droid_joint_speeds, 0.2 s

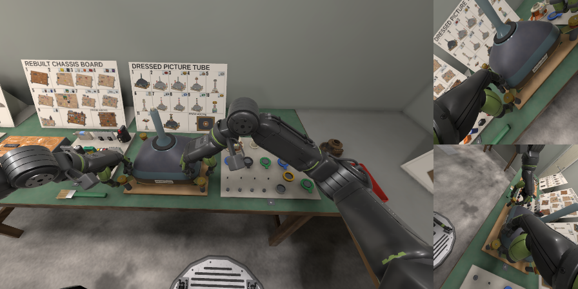R joints 61 17 -57 111 75 -84 -9, 363 61 118, 1 0 -100, 0 100 0, 32, tips 15 24 124, 23 72 125, 6 71 125, -10 40 66, -21 39 59. L joints 91 94 -102 135 64 -49 31, 366 315 74, 1 0 -100, -95 31 -1, 31, tips 15 -25 124, 23 -70 125, 6 -70 125, -10 -40 66, -21 -39 60. Torso joints 304. Base. Head 2 47. Camera 101 5 524, 68 2 -73, 3 -100 0

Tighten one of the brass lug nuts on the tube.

[0.02, -0.08, -0.03, -0.29, 0.33, -0.03, -0.71, 0.66, 0.000, -0.026, 0.002, 0.003, 0.008, 0.003, 0.000, 0.003, 0.000, 0.000, 0.000, 0.000, 0.000, 0.000, 0.000, -0.02, -0.02, -0.02, -0.01, -0.03, 0.02, 0.02, 0.66, 0.000, 0.000, 0.000, 0.000, 0.000, 0.000, 0.000, 0.000, 0.000, 0.000, 0.000, 0.000, 0.000, 0.000, 0.000, 0.000, 0.000, 0.000, 0.00, 0.00, 0.00]
